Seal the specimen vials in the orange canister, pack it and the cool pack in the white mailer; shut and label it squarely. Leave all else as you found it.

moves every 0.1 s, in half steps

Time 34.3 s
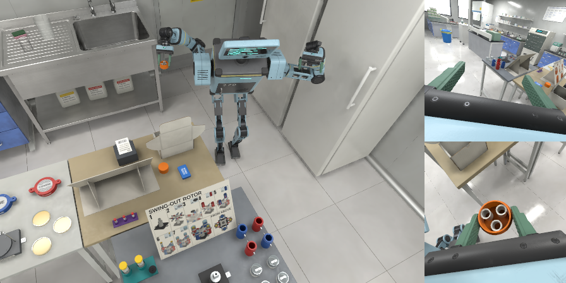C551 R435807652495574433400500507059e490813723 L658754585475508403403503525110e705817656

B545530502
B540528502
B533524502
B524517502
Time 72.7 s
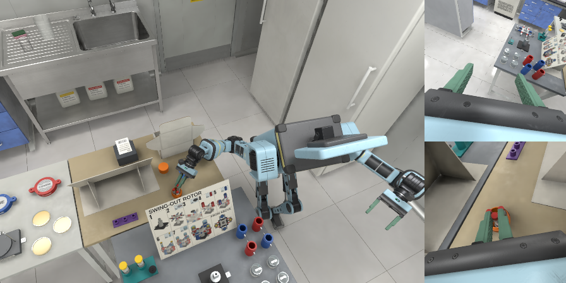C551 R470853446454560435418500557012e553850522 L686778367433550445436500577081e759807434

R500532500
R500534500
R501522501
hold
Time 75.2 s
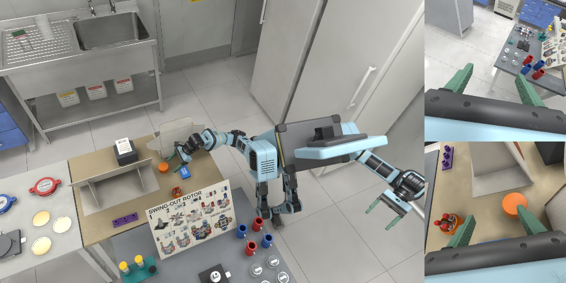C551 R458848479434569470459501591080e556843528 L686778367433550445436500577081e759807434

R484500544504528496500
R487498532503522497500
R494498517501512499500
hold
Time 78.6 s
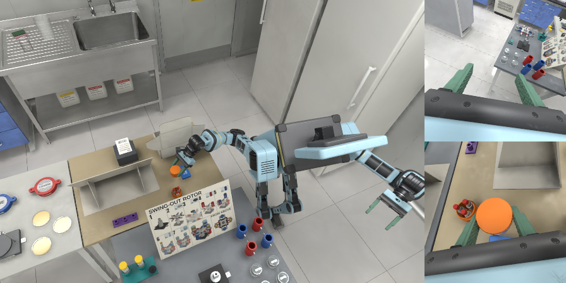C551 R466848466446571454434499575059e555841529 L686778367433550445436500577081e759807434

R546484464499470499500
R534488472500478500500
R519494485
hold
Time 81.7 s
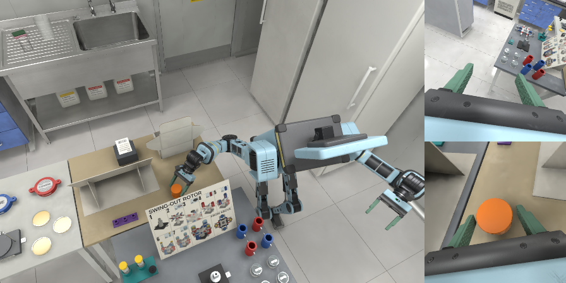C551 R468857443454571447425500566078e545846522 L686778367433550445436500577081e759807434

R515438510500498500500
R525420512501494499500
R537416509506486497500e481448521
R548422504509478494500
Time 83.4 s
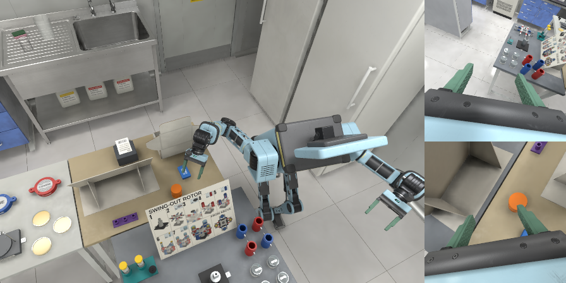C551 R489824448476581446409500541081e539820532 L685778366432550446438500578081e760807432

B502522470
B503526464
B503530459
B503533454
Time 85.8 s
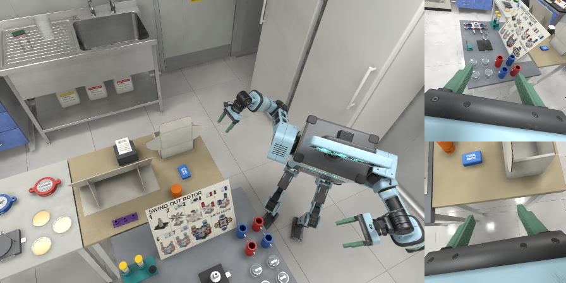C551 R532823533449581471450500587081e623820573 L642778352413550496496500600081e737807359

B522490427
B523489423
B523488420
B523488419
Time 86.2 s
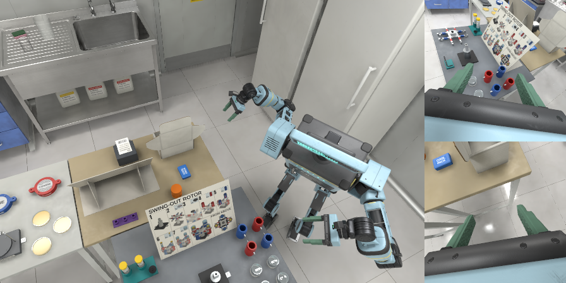C551 R540823560443581484473500596081e636820576 L601778357415550518521500598081e699807341

B524489419
B523489421
B522489423
B521490429
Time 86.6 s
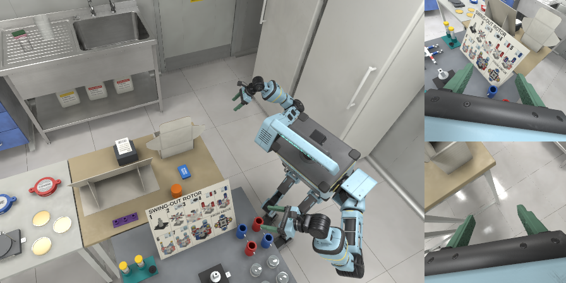C551 R553823584441581498497500600081e650820576 L564778372422550538544500590081e655807333

B520491434
B518492440
B515493447
B513494456
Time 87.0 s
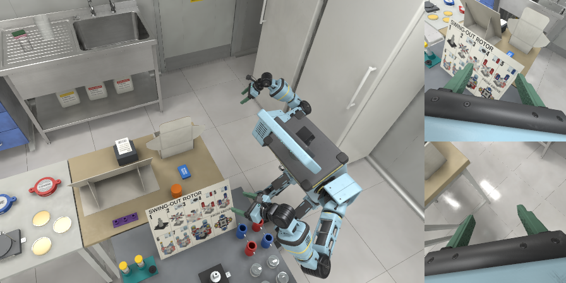C551 R566823599442581509515500599081e660820574 L539778389430550551559500581081e621807334

B510495466
B507497476
B504499486
hold
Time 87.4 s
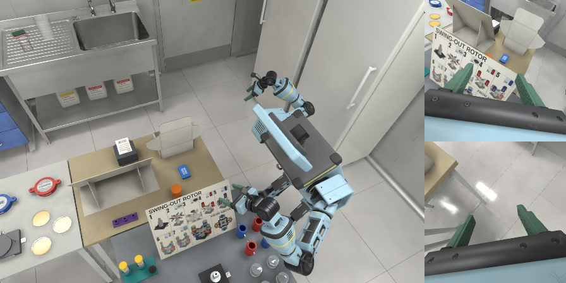C551 R573823605443581514523500597081e665820572 L529778397434550557565500576081e607807336

hold
hold
hold
hold
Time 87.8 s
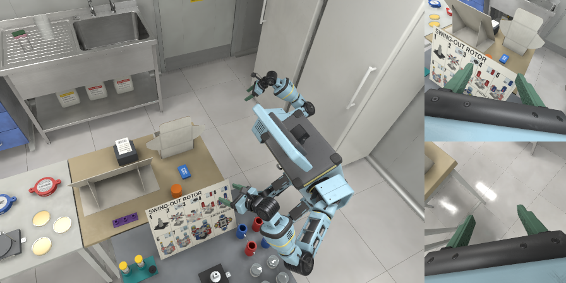C551 R573823605443581514523500597081e665820572 L529778397434550557565500576081e607807336

R503510511503492500500
R508522523504482501500
R511534534504472501500
R512542541507466502500
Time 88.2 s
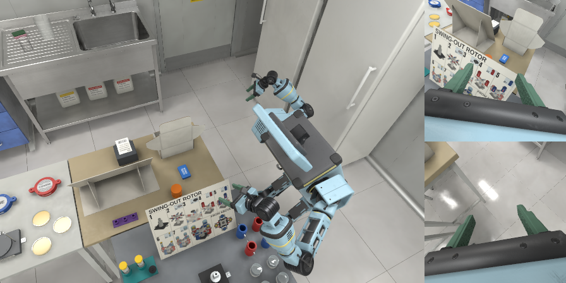C551 R575829610441580507508497600081e664824571 L529778397434550557565500576081e607807336

R511544537507462502500
R511544526507462502500
R506548506504462501500
R499552484501462501500
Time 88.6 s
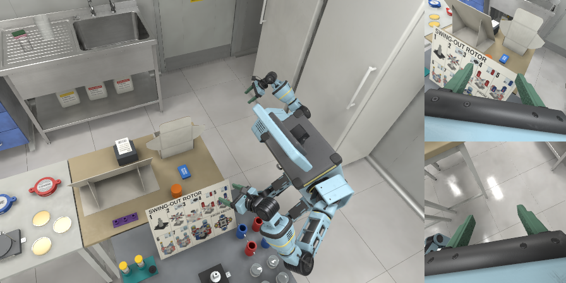C551 R577839614439579493479493598081e661830572 L529778397434550557565500576081e607807336

R495552463499462501500
R492552446499462501500
R488552433496462501500e490538484
R487554423494462500500
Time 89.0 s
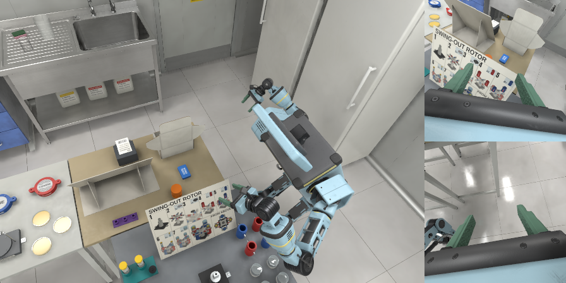C551 R575850602443578474453495588081e659837569 L529777397434550557565500576081e607807336

R484554415493462501500
R482554406493462501500
R479552401493464501500
R478548399493464501500
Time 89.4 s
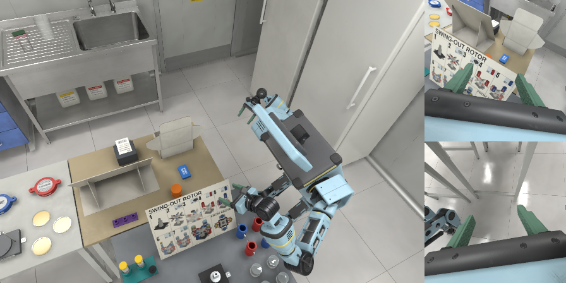C551 R571862581452575455430498572081e657844565 L529778397434550557565500576081e607807336

R476542398491462503500
R473536398493462504500e475536491
R468528398494462506500
R464520399494462506500
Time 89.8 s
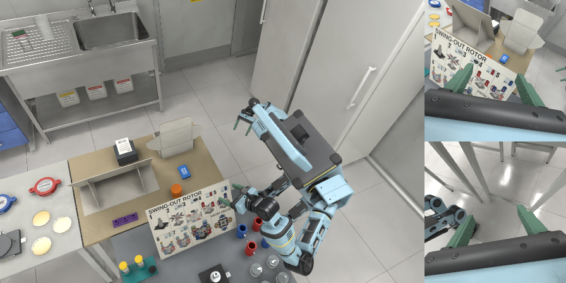C551 R566868562463572441415499552081e653852563 L529778397434550557565500576081e607807336

R459512400496462507500
R456506400497464508500
R452496402498464510500
R449486404500464511500e419530528
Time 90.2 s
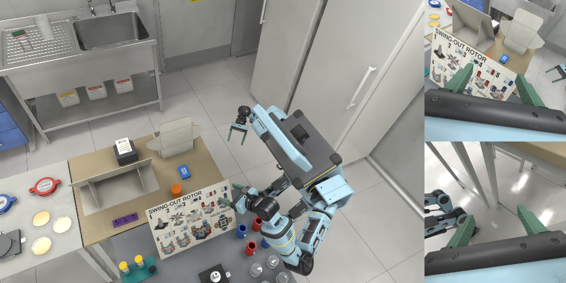C551 R555869537478568430403493524081e641857567 L529778397434550557565500576081e607807336

R445478406500464511500
R444472410501466513500
R443462416503466514500
R445454417503466514500
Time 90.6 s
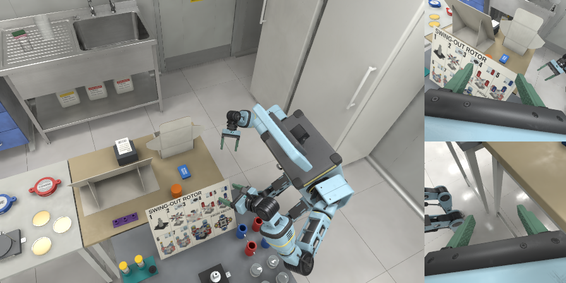C551 R543863518491568427401484497081e618862575 L529778397434550557565500576081e607807336

R446446421507468513500
R448440426510468513500e341468528
R452434430511468512500e340450521
R456430437513470513500
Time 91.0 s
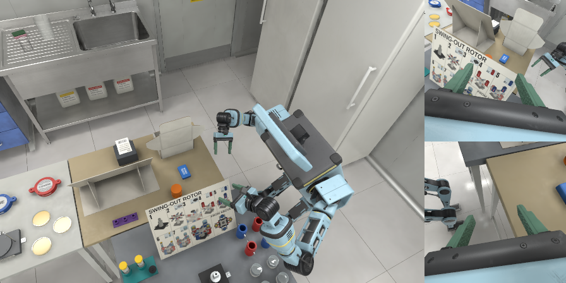C551 R534852504501572431406477475081e584855581 L529778397434550557565500576081e607807336

R464438451513476510500
R471446464510480507500e402408517
R475450468510482507500e419394520
R478452471510486507500e433396514
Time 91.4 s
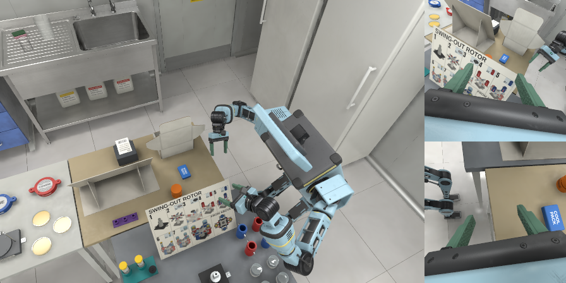C551 R527839494507580440414474455081e561834585 L529778397434550557565500576081e607807336

R479454476508488506500e442424495
R481458480507488504500e447464474
R481460480507488504500
R482460478508488506500
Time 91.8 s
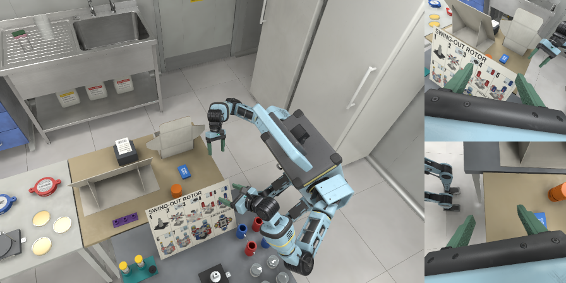C551 R523830490509584446420474446081e548824580 L529778397434550557565500576081e607807336

R481450474511486506500
R478438471515482507500
R474432470517480509500
R472430468520478509500
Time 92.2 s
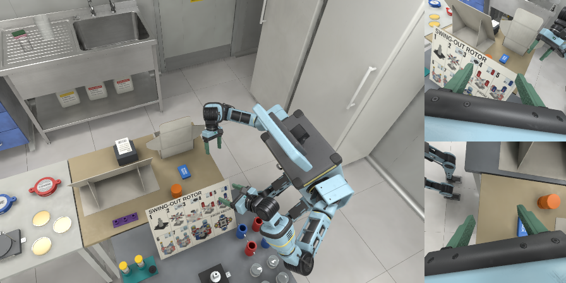C551 R518817483511590458429477433081e533821563 L529778397434550557565500576081e607807336

R469430466521476510500e441434416
R465432461522474512500e454404433
R460436458521472513500e470384449
R454450455520472512500e482390453
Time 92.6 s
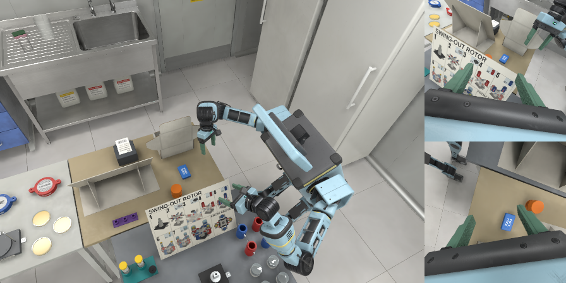C551 R510803475510596475446484417081e523802547 L529778397434550557565500576081e607807336

R448466452520470512500e487406443
R441490448517468512500e494422439 Le501502499
R437512447515468513500e497436439
R432538447513470510500e500452442
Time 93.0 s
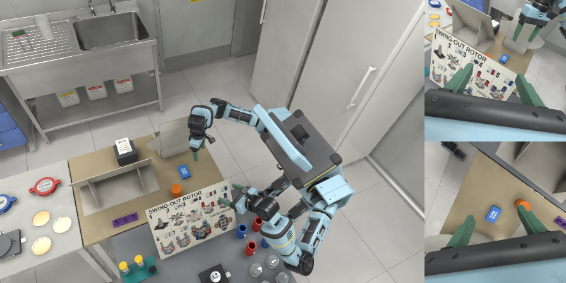C551 R499801465507599489465492407081e521784534 L529778397434550557565500576081e607807336

R433562448508470509500e498468443
R434580452506472509500e498488452
R438588457504476507500e497508453
R441594459503478506500e491528445
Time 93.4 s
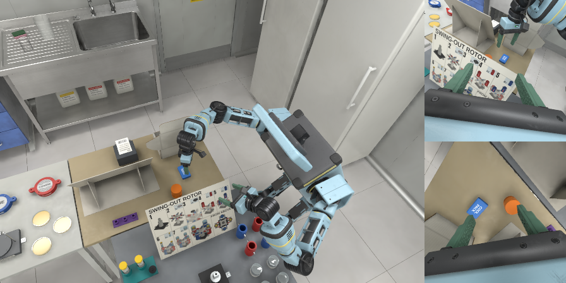C551 R484819454503600497487498401081e521780522 L529778397434550557565500576081e607807336

R444594459501478504500e492538443
R446594458501478504500
R446594458501478504500
R452584465501480504500
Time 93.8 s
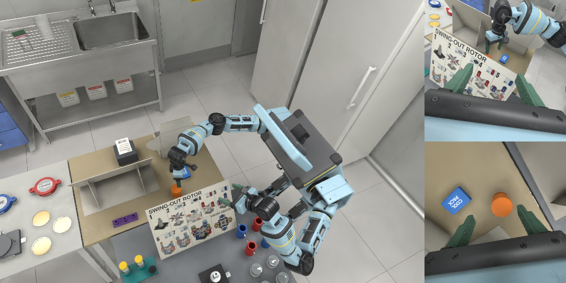C551 R473837446501600500503500400081e520788508 L529778397434550557565500576081e607807336

R462568472500484503500
R479542484
R493520493
hold
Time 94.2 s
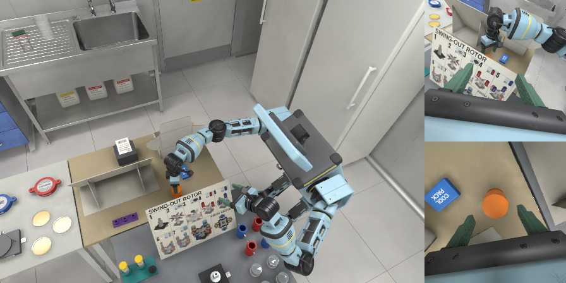C551 R469844443500600500508500400081e522793500 L529778397434550557565500576081e607807336

hold
hold
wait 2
R500502497
hold
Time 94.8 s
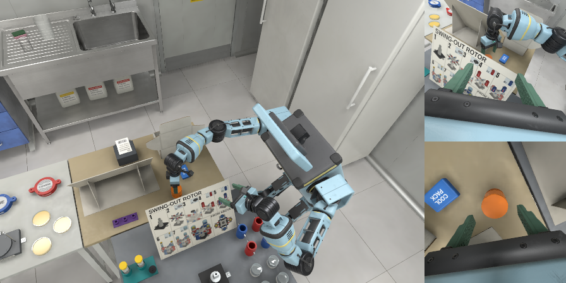C551 R469845443500600500508500400081e521793500 L529778397434550557565500576081e607807336

hold
hold
R500518500
R500538503
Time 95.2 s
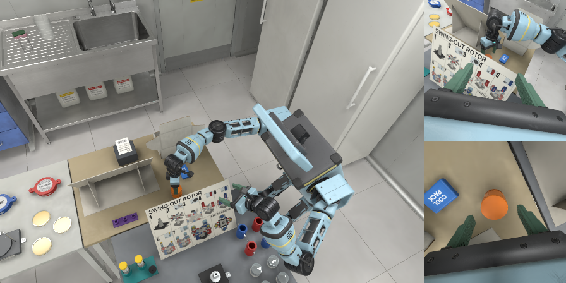C551 R469847443500600500508499400081e521794500 L529778397434550557565500576081e607807336

R500550503
R499550501501500501500
R500548500
R500542500
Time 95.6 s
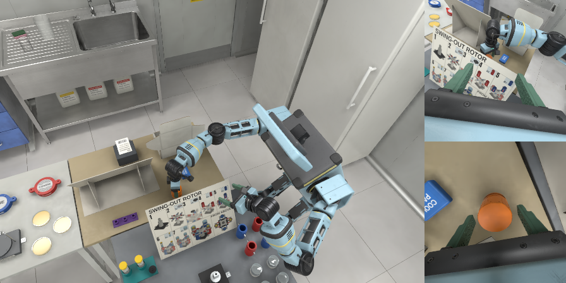C551 R469858443500600500508500400081e521799500 L529778397434550557565500576081e607807336

R500524500
R500508500
hold
R500500500500500500465
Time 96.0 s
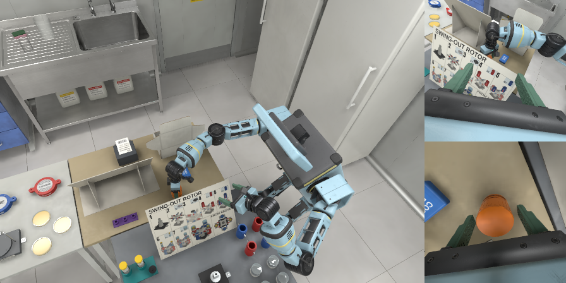C551 R469860443500600500508500400080e521801500 L529778397434550557565500576081e607807336

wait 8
R500498500
hold
hold
hold
R500506500
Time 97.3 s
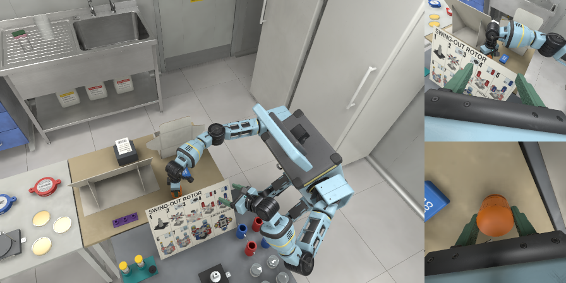C551 R469859443500600500508500400059e521801500 L529778397434550557565500576081e607807336

R500512500500506500500
R500512500500542500500
R500512500499582499500
R500512500499602499500
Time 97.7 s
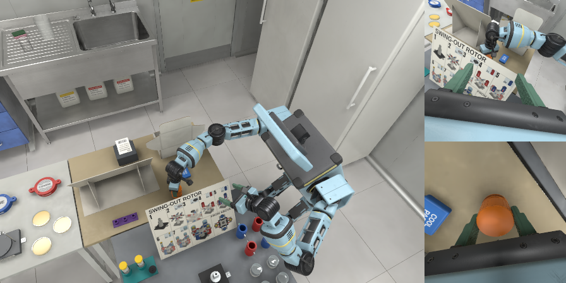C551 R469860443500600500478500402059e521801500 L530777397434550557565500576081e607807336

R501512501501606499500
R501512501500606497500
R501512501499608499500
R501512501500608500500
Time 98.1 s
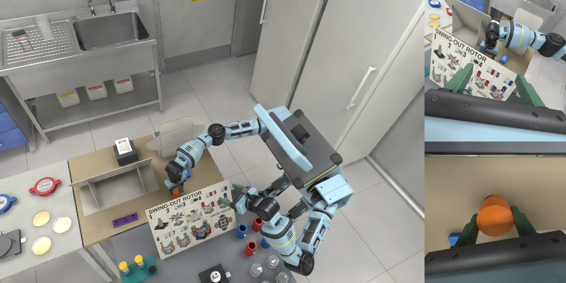C551 R469860443500600500416500446059e521801500 L529778397434550557565500576081e607807336

R500512500499606499500
R500512500499606499500
R500510500499606499500
R501510501499606499500
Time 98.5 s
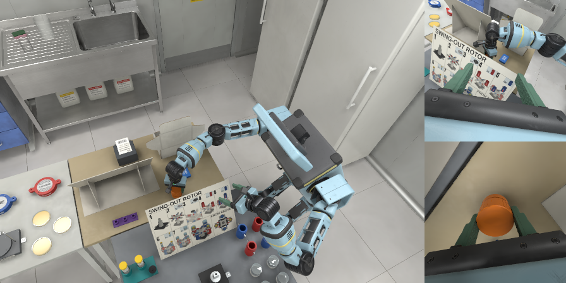C551 R469860443499600500402499521059e521801500 L530778397434550557565500576081e607807336

R501510501499606499500
R500510500499608499500
R500510500500608497500
R500510500500608497500
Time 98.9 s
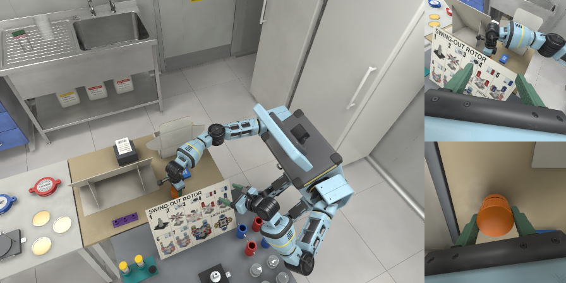C551 R469860443500600500446500584059e521802500 L530777397434550557565500576081e607807336

R501510501500606500500e497496503
R501510501500606500500
R500510500499606499500
R500510500499608499500
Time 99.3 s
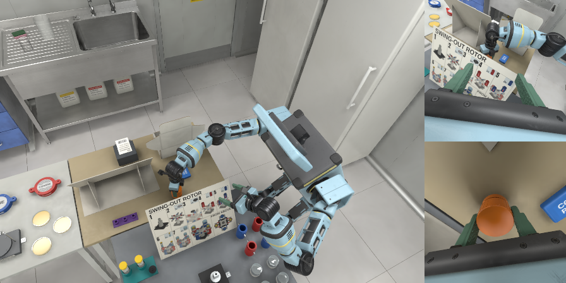C551 R469860443500600500521500598059e521801500 L530777397434550557565500576081e607807336

R500510500500606500500
R500508500499606499500
R500508500499606499500
R500508500500606500500
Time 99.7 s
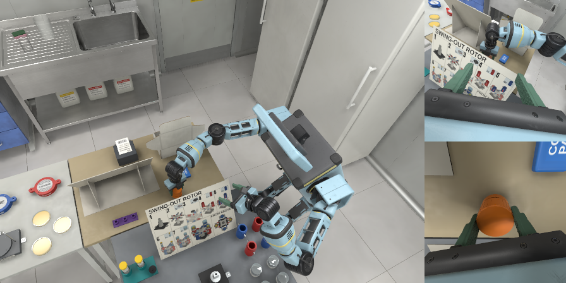C551 R469860443500600500584500555059e521801500 L529777397434550557565500576081e607807336

R500508500500606500500
R500508500499606499500
R500508500500600500500
R500508500500564500500
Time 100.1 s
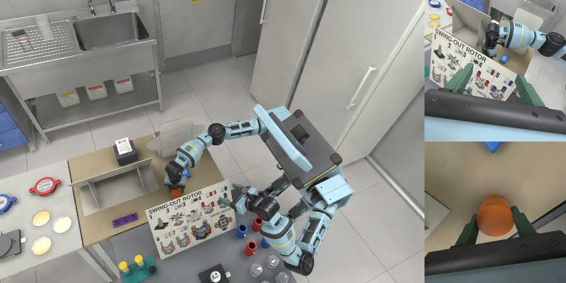C551 R469860443500600500598500482059e521801500 L529777397434550557565500576081e607807336

R500508500500524500500
hold
hold
R500504500
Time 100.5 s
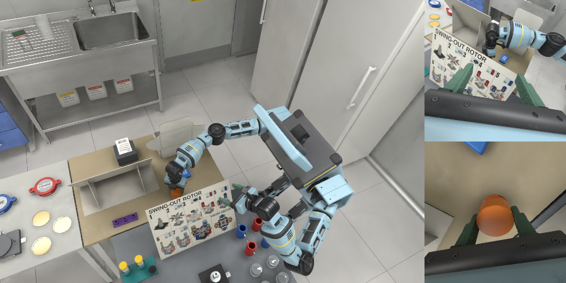C551 R469860443500600500596500471059e521801500 L529777397434550557565500576081e607807336

R500500500500500500513
hold
hold
hold
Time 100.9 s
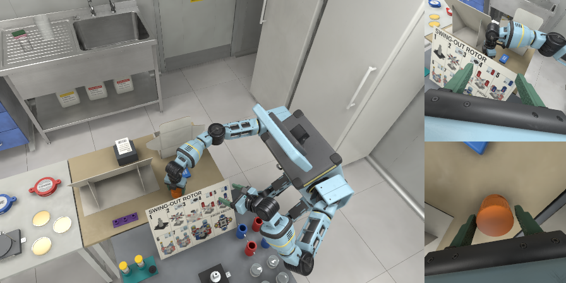C551 R469860443500600500596500471072e521800500 L529778397434550557565500576081e607807336

R500498500500494500500
R500498500500456500500
R500500500500416500500
R501502501500398500500
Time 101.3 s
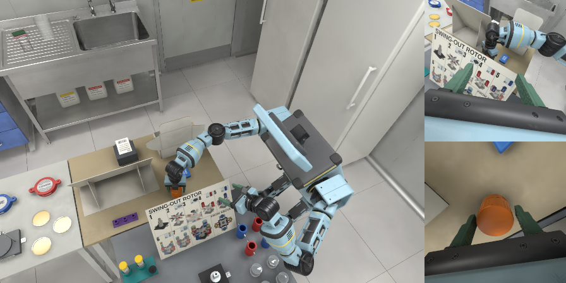C551 R469860443500600500599500512072e521801500 L529778397434550557565500576081e607807336

R500500500500394500500
R500500500500394500500
R500500500500394500500
R500500500500394500500
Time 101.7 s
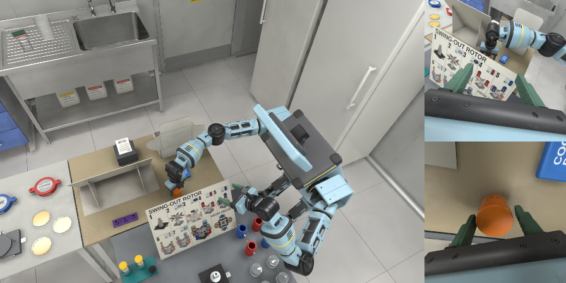C551 R469860443501600500569500573072e521801500 L529778397434550557565500576081e607807336

R500500500499394501500
R500502500499394501500
R499500501501394501500
R500500500501394501500
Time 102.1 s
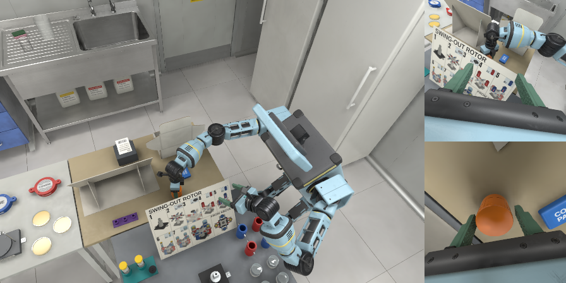C551 R469860443500600500487500599072e521801500 L529778397434550557565500576081e607807336

R499500499500394500500
R500500500500394500500
R500500500500394500500
R500500500500394500500
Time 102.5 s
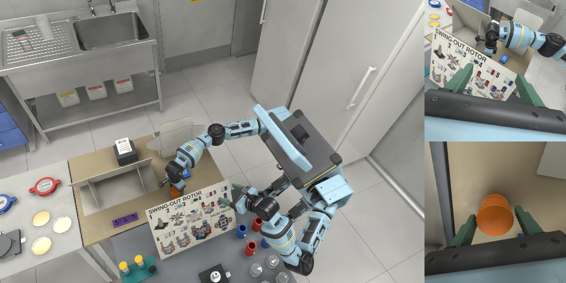C551 R469860443500600500421500561072e521801500 L529778397434550557565500576081e607807336

R500500500500394500500
R500500500500394500500
R500502500500394500500
R500502500500394500500
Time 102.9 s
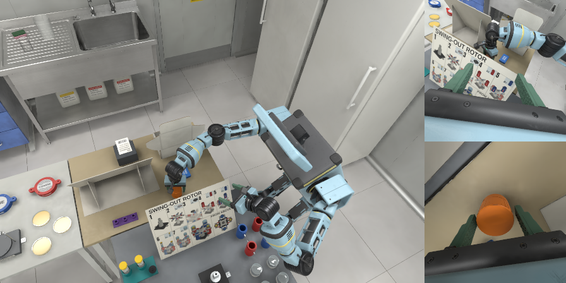C551 R469860443500600500401500487072e521802500 L529778397434550557565500576081e607807336

R500500500500394500500
R500500500500394500500
R500500500500394500500
R500500500500394500500
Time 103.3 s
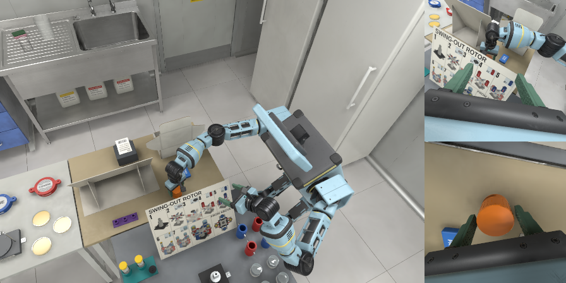C551 R469860443500600500432500427072e521802500 L529778397434550557565500576081e607807336

R500500500500394500500
R500500500500394500500
R500500500500402500500
R500500500500438500500
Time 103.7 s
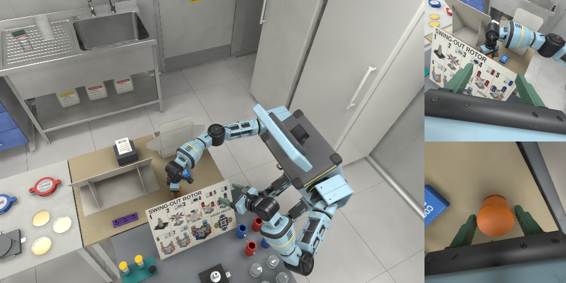C551 R469860443500600500502500400072e521802500 L529778397434550557565500576081e607807336

R500500500500478500500
hold
R500500500500500500474
hold
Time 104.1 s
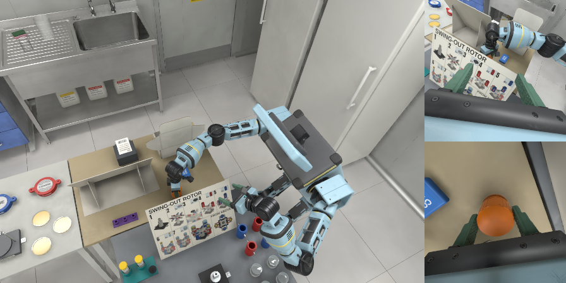C551 R469860443500600500512500401064e521802500 L529778397434550557565500576081e607807336

hold
hold
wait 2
R501474501 L490504524500506500500
R506446503497498500500 L477510551499514499500
